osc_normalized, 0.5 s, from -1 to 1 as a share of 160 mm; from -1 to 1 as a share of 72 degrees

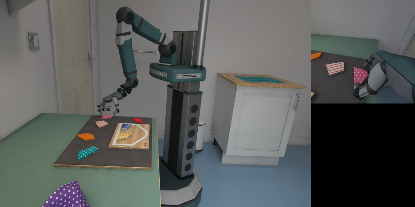R 481 101 31, 31 55 -77, 84 -54 -5, 39, tips 15 10 115, 16 84 116, 6 44 74. Base. Camera 788 1168 434, -47 -83 -29, -88 48 5

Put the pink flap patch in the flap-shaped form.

[-0.003, -0.002, -0.077, 0.000, 0.000, 0.000, 0.18, 0.000, 0.000, 0.000, 0.000, 0.000, 0.000, 0.000, 0.000, 0.000, 0.000, 0.000, 0.000]
